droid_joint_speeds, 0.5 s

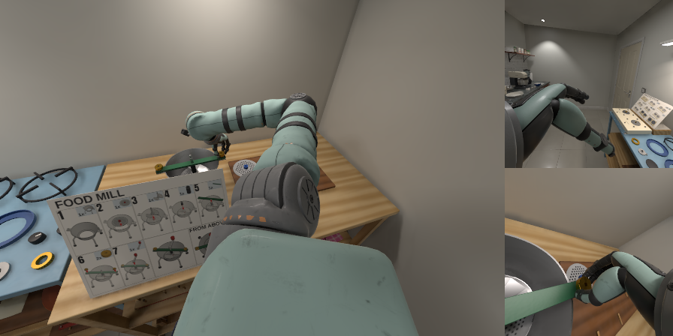R joints -37 86 23 110 93 -117 161, 230 -624 168, 1 0 -100, -36 -93 -1, 21, tips 13 22 105, 18 55 106, 4 55 105. L joints 29 123 18 133 -122 70 -71, 390 248 585, 70 -47 -55, -67 -69 -27, 81, tips 13 10 103, 18 -89 104, 3 -89 105. Torso joints 355. Base. Head -80 43. Camera 21 -84 631, 10 -72 -69, -98 -17 3

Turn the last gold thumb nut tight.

[-0.05, -0.16, 0.14, 0.08, -0.21, 0.08, -0.36, 0.71, 0.000, -0.023, 0.005, 0.002, 0.023, 0.006, 0.000, 0.010, 0.003, 0.00, 0.00, 0.00, 0.00, 0.00, 0.00, 0.00, 0.00, 0.000, 0.000, 0.000, 0.000, 0.000, 0.000, 0.000, 0.000, 0.000, 0.000, 0.000, 0.000, 0.000, 0.00, 0.00]
